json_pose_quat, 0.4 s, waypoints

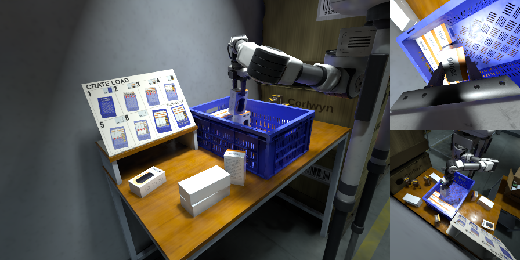R 637 101 1088, 13 -15 -98, -97 16 -15, 47. Base. Camera -55 861 1327, 76 -53 -39, -60 -80 -9
{"arm": {"position": [0.637, 0.101, 1.088], "rotation": [0.002, -0.640, 0.762, -0.098], "gripper": 0.047}, "base": [0.000, 0.000, 0.000]}

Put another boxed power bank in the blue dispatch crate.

{"arm": {"position": [0.642, 0.107, 0.979], "rotation": [-0.009, -0.705, 0.701, -0.112], "gripper": 0.041}}
